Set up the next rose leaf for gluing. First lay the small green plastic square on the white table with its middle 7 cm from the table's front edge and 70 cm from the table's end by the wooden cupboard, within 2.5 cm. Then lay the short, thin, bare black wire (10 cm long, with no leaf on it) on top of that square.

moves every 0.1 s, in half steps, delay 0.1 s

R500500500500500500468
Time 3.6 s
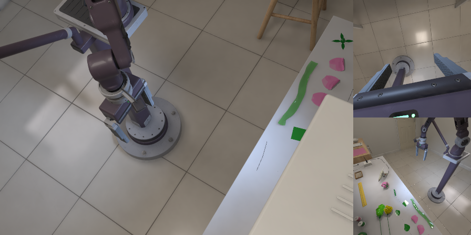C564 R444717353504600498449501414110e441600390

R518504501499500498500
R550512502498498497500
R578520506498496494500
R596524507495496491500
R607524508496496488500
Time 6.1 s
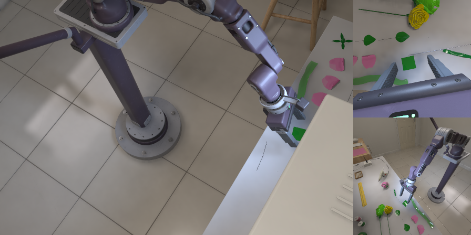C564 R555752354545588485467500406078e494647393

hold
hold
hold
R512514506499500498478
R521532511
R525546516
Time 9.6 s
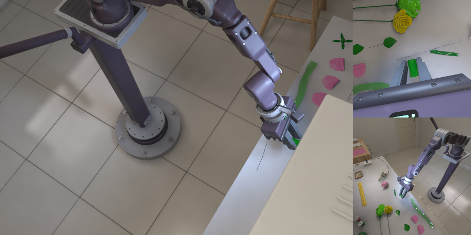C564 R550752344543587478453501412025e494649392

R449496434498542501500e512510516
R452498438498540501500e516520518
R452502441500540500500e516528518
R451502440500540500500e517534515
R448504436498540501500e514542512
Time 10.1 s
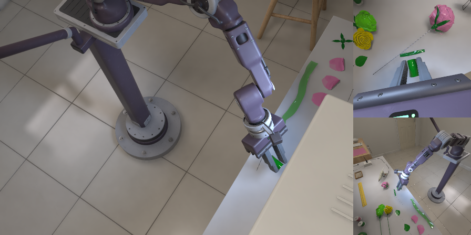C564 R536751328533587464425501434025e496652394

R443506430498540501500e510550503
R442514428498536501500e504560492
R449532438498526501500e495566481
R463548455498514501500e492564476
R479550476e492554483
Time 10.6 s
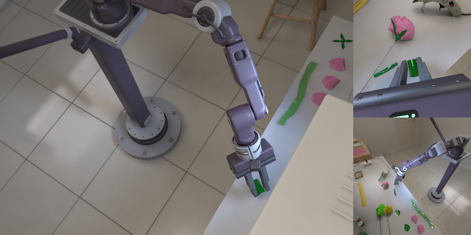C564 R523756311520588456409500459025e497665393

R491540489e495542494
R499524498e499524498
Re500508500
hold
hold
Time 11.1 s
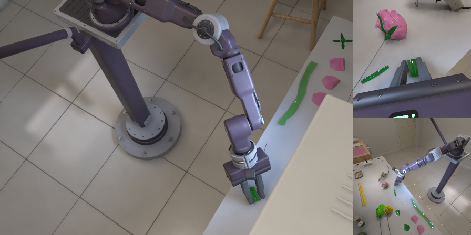C564 R521763309519587455408500460025e496674390

R500500500500500500531
hold
hold
hold
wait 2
R501496502
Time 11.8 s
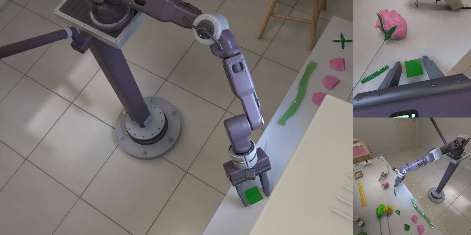C564 R521763309519587455408500460056e496674390

R501476504
R504458512
R509456528
R515466542
R513480533
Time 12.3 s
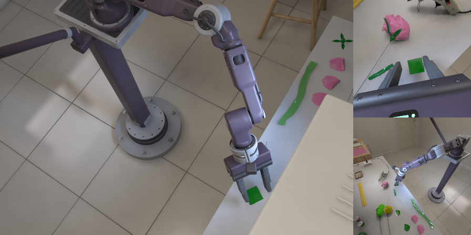C564 R522757312520587455408500460056e498667393

hold
R500500503
hold
hold
R504500512500506500460e511514524
R497502522498514501460e524550557
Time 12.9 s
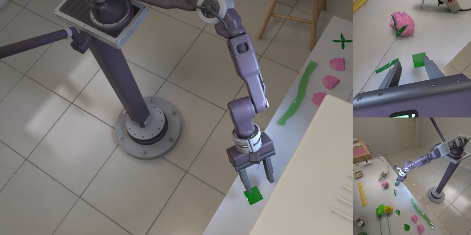C564 R523754316519587455408500460056e500664397

R505500526497512500460e529582576
R515496519e517572558
R513496510499500498463e506538528
hold
hold
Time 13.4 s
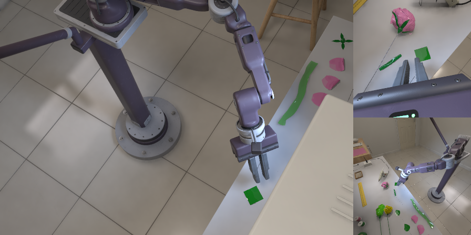C564 R525754321516587453406500466016e504677410

hold
hold
hold
R504498512486494495500
R510496525474490490500
R513494536466490486500
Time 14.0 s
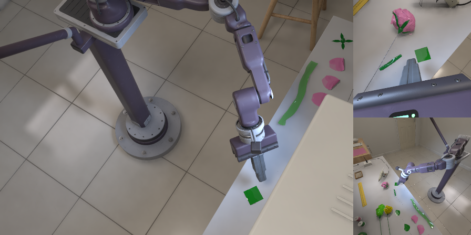C564 R525754322518585451406500465000e505677412

R508494537466494486500
R509494538467502487500
R508496539471512489500
R507500538482522493500
R507504538493530498500
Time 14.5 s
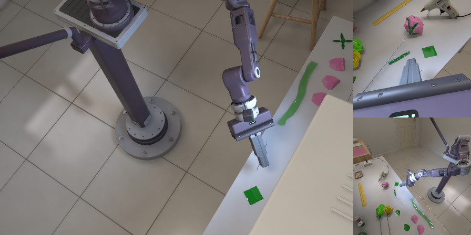C564 R528752331527565429407500464000e508680433

R517500542502532499500e497358404
R526492546506532501500
R519496544511536501500
R515502542516538501500
R513504540517536499500
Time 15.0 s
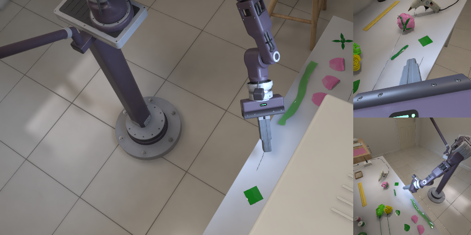C564 R531752342506564424400499491000e506658418

R514506537516534498500
R513506536513534497500
R511508534513534497500
R510508533510536497500
R509506528506536498500e499556483
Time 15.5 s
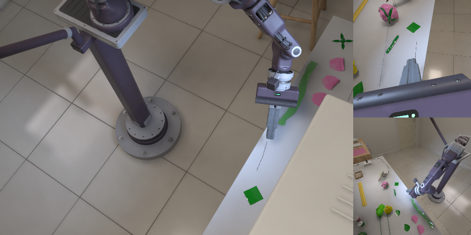C564 R534754352484573434403499523000e504661410

R506504518502526499500e497546487
R502502506
R500502500
hold
hold
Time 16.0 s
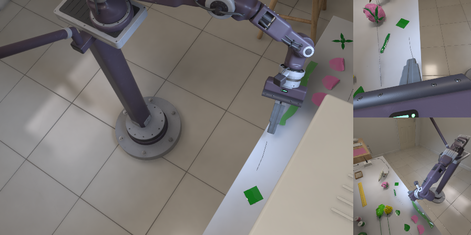C564 R535755356473575440408500540000e504669408

R496506488492498503510
R490512477485494507509
R487518470478492507500
R486520468476492508500
R489522473482494506500
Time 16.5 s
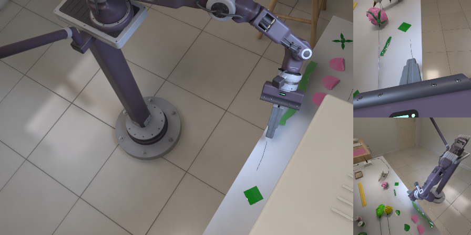C564 R534757352473569432407500537000e505674410

R493524481490496503500
R495522486
R497518492
R500508497
hold
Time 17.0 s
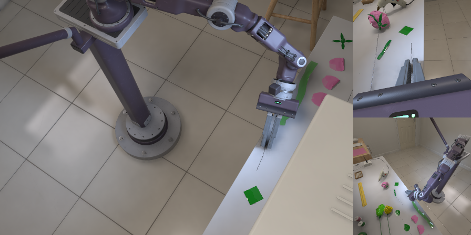C564 R531762348473561426406500534008e504683410

hold
R500504500500500500497
hold
hold
hold
hold
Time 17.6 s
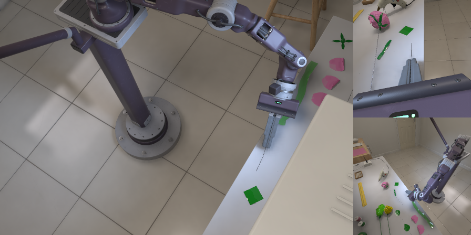C564 R531762348472561425406500535000e504683410

hold
hold
hold
hold
R499492496502502499509
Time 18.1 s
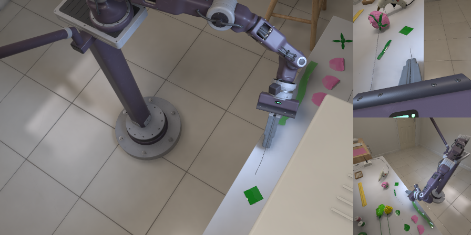C564 R532762348473561425406500534000e504683410

R498482491502504499500
R496488485500506500500
R495504484
R497514487500502500500
R498516494
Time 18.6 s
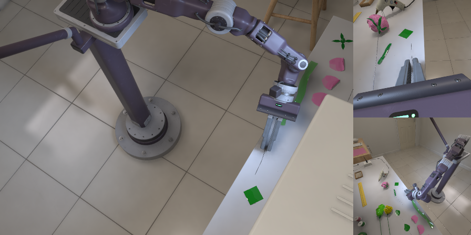C564 R531761345470561427407500537008e503684408

hold
R500504500500500500500
hold
hold
R500506500502500499497
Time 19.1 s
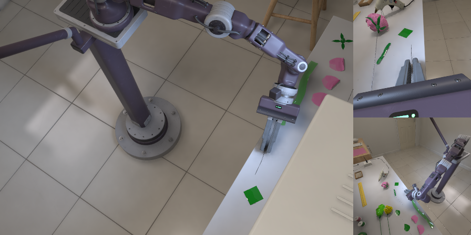C564 R531762344470561427407500538008e502687407

hold
hold
hold
hold
hold
R500492500
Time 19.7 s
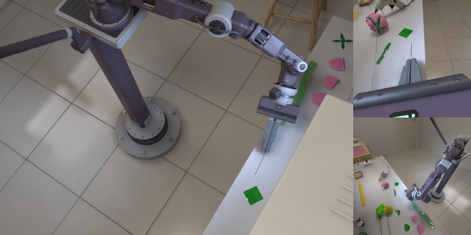C564 R531762344470561427407500538000e502686407

R499476498
R497460492500500500500
R493456488
R495470491
hold
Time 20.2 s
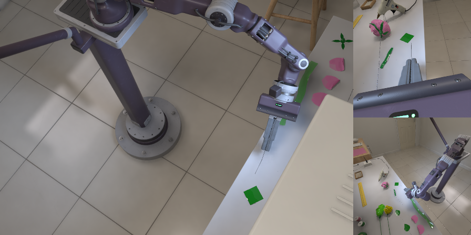C564 R530756343470561427407500537000e503678407

hold
hold
R491500482498490501500
R483500462498478501500
R480502458500468500500
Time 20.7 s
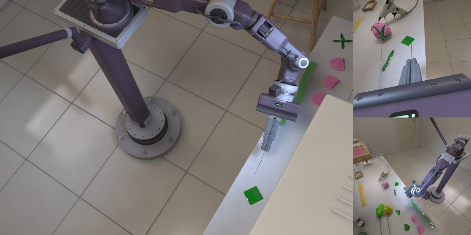C564 R529754341472561426407500535000e504674407

R482502461502464499500
R482500463500464500500
R483500465500464500500
R484500467500464500500e507488525
R485502464500464500500e512510539
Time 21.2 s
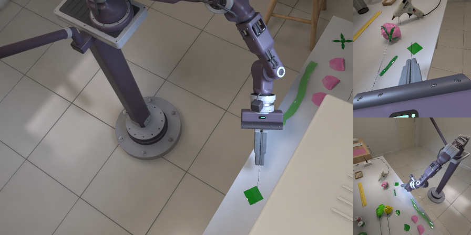C564 R524755331496561421400500506000e504663407

R486506468500472500500e514534545
R478514474502480503500e514560555
R463522475502488506500e510608575
R484508477498486501500e499636584
R508504481498486497500e490604549
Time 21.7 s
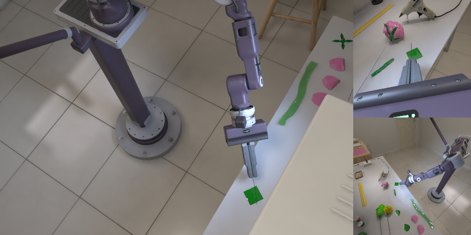C564 R518758323512563423401499483000e507675420

R512514483498490497500e491552505
R497524487e493522485
R498520494e496510488
Re498504494
R500504500
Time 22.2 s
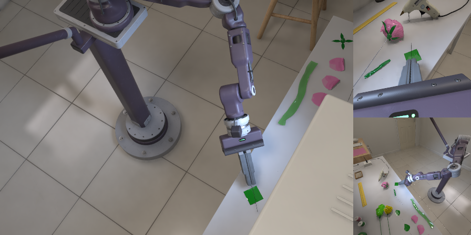C564 R518761319518561423403500477000e505689424

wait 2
R500500500500500500540
R500500500500500500540
R500500500500500500540
R500500500500500500540
R500500500500500500540
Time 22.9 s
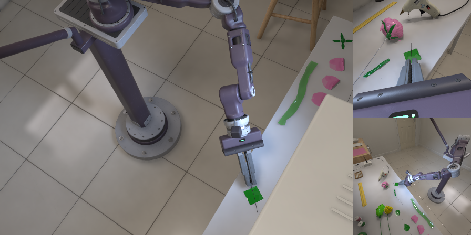C564 R518762319518561423403499477015e505690423

R500500500500500500524
hold
hold
hold
hold
hold
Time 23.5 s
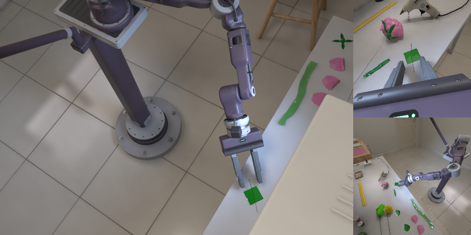C564 R518762319518561423403499477047e505690423

R498486501503500500500
R495464506e510456500
R489442511512500503500e513410487
R482426519525500506500e509362465
R479422522535500509500e496344452
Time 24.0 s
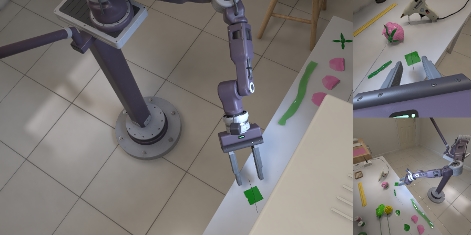C564 R517755321517564425403500477050e507681423

R478420524539500511500e486368463
R476424524536500510500e487410483
R471428525530502510500e488438497
R479450519521502507500
R489474509
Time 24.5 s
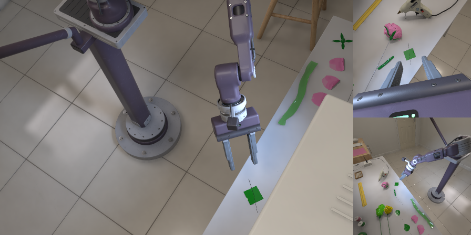C564 R512736327513584447403500476050e505652417

R496494501
hold
hold
hold
hold
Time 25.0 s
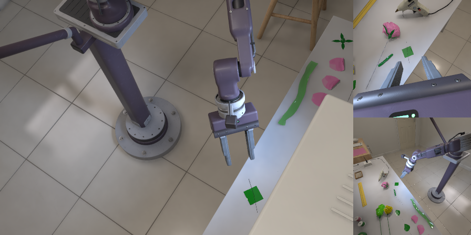C564 R510733328511586451403499477050e504650417

hold
hold
hold
hold
hold
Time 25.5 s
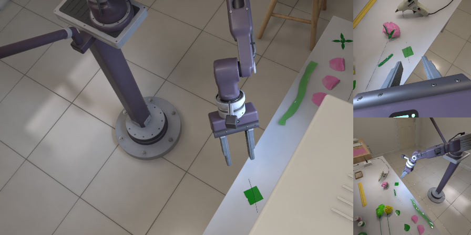C564 R510733328511586451403499477050e504650417

done
